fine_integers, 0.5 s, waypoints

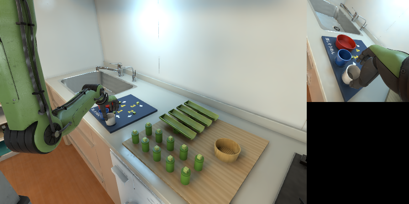R 409 -162 81, 13 2 -99, 99 -4 12, 63, tips 15 7 125, 21 86 126, 4 85 126, -13 81 122. Base. Camera -264 -505 532, 87 14 -48, 15 -99 -3
40936,-16229,8137,22079,21218,1553,6334,1457,692,12456,2126,8553,12605,414,8499,12577,-1267,8129,12227,0,0,0

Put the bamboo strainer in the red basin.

40928,-35209,13900,27406,14417,440,9600,1557,-1893,11972,2114,11473,11950,411,11321,12198,-1271,11311,11842,2,0,-1
